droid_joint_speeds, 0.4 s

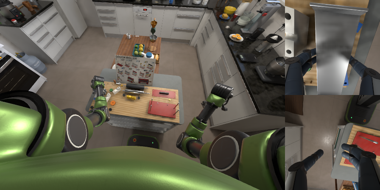R joints 26 4 124 -28 -97 -144, 428 -442 1164, 0 0 -100, -30 95 0, 46, tips 0 -32 145, 12 31 147, -12 31 147. L joints 26 20 65 -37 -68 -108, 534 512 946, 1 -1 -100, 2 100 -1, 68, tips 0 43 145, 12 -42 146, -12 -42 146. Torso joints 839. Base. Head 8 62. Camera 98 9 1825, 46 6 -88, 13 -99 0

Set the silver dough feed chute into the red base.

[0.00, 0.00, 0.00, 0.00, 0.00, 0.00, 0.63, 0.000, 0.000, 0.000, 0.000, 0.000, 0.000, 0.000, 0.000, 0.000, 0.00, 0.00, -0.01, 0.00, 0.01, 0.01, 0.50, 0.000, -0.009, 0.000, 0.000, 0.009, 0.000, 0.000, 0.009, 0.000, 0.000, 0.000, 0.000, 0.000, 0.00, 0.00]
